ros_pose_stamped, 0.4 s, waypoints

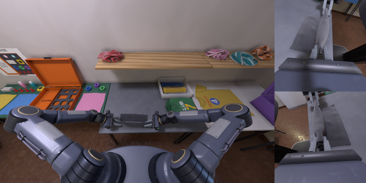R 352 -71 37, 1 80 -60, 99 -9 -11, 19. L 359 146 36, -1 -80 -60, -99 -7 11, 18. Base. Head 0 48. Camera 51 0 774, 67 0 -74, 0 -100 0
right_pose: {position: {x: 0.3523, y: -0.0713, z: 0.0366}, orientation: {x: -0.678, y: -0.582, z: -0.295, w: 0.338}}
right_gripper: {position: 0.0192}
left_pose: {position: {x: 0.3587, y: 0.1461, z: 0.0362}, orientation: {x: 0.670, y: -0.593, z: 0.292, w: 0.338}}
left_gripper: {position: 0.0181}
base: {forward: 0.0000, left: 0.0000, turn_left: 0.000}
head: {pan: 0.002, tilt: 0.837}

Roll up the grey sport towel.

right_pose: {position: {x: 0.3604, y: -0.0719, z: 0.0383}, orientation: {x: -0.751, y: -0.478, z: -0.250, w: 0.380}}
right_gripper: {position: 0.0167}
left_pose: {position: {x: 0.3667, y: 0.1477, z: 0.0378}, orientation: {x: 0.742, y: -0.494, z: 0.242, w: 0.383}}
left_gripper: {position: 0.0170}
head: {pan: 0.005, tilt: 0.836}
